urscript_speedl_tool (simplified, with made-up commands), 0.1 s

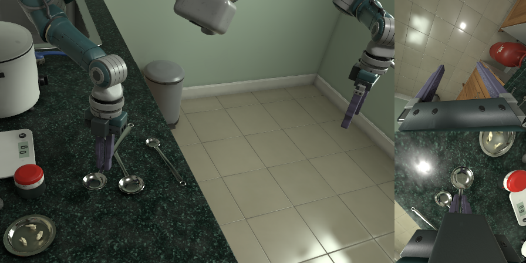R -131 627 616, -3 99 -14, -98 0 22, 7. L 473 531 774, 1 100 -6, -60 -4 -80, 80. Camera 720, 8 63 77, 99 -13 0

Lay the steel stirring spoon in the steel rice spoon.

right: speedl(in_tool([-0.033, -0.024, -0.001, 0.15, 0.00, -1.15]), a=5)
right: rq_move(255)
left: speedl(in_tool([0.000, 0.000, 0.000, 0.00, 0.00, 0.00]), a=5)
left: rq_move(0)
